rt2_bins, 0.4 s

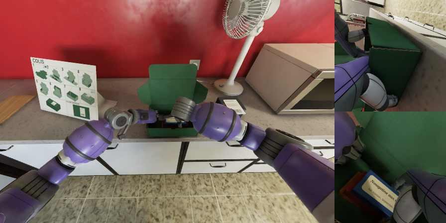R 505 -67 923, 0 -14 -99, 100 0 0, 52, tips 15 11 124, 21 78 125, 4 79 125, -12 79 121. L 538 91 916, 70 2 -71, -3 100 0, 5, tips 15 -36 124, 21 -55 124, 4 -56 124, -12 -57 121. Base. Head 0 46. Camera 130 -1 1386, 69 0 -72, 0 -100 0

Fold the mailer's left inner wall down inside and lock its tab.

0 128 128 128 128 128 128 154 128 128 128 128 128 128 128 128 128 128 128 128 128 128 127 127 128 127 255 128 129 128 128 128 128 128 128 128 128 128 128 128 128 128 128 128
